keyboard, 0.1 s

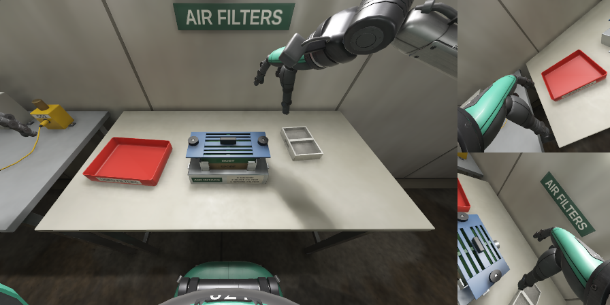R 111 201 367, -2 97 23, -47 -21 86, 96, tips 15 -12 123, 24 105 124, 6 106 125, -10 40 66, -21 39 60. L -477 243 211, 0 100 0, 0 0 -100, 96, tips 15 12 123, 24 -105 124, 6 -106 125, -10 -40 67, -21 -39 60. Base. Head 0 41. Camera 1274, 0 76 65, 100 0 0

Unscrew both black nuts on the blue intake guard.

R> d5 f5 s8 k3 e2
